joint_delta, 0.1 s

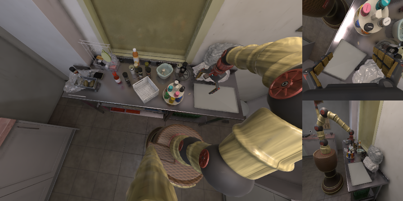R joints 8 -5 31 105 1 49 38, 486 -59 283, 0 1 -100, 71 70 1, 132. Torso joints 263. Base. Camera 30 206 928, 35 10 -93, 27 -96 0

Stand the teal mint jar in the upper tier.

R500501500499494499504500 B500500500
